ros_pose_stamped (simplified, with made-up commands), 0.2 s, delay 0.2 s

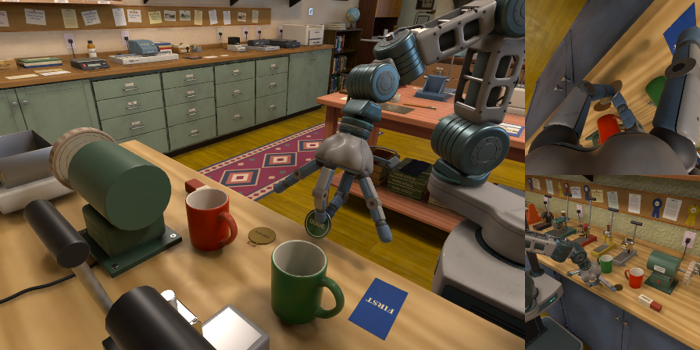R 356 271 916, 0 45 -90, 0 90 45, 0, tips 0 -9 157, 120 0 142, 0 9 157, -120 0 142. Camera 84 744 1269, 60 -66 -45, -73 -68 2
pose: {position: {x: 0.3562, y: 0.2712, z: 0.9160}, orientation: {x: -0.001, y: -0.973, z: -0.229, w: 0.002}}
gripper: {position: 0.0000}
thumb: {thumb_x: 0.0000, thumb_y: -0.0088, thumb_z: 0.1571}
index: {index_x: 0.1198, index_y: 0.0000, index_z: 0.1419}
middle: {middle_x: 0.0000, middle_y: 0.0093, middle_z: 0.1572}
ring: {ring_x: -0.1198, ring_y: 0.0000, ring_z: 0.1419}

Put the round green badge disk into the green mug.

pose: {position: {x: 0.3492, y: 0.2899, z: 0.9734}, orientation: {x: 0.001, y: -0.995, z: -0.101, w: 0.000}}
thumb: {thumb_x: 0.0000, thumb_y: -0.0012, thumb_z: 0.1533}
index: {index_x: 0.1088, index_y: 0.0000, index_z: 0.1499}
middle: {middle_x: 0.0000, middle_y: -0.0026, middle_z: 0.1505}
ring: {ring_x: -0.1088, ring_y: 0.0000, ring_z: 0.1499}
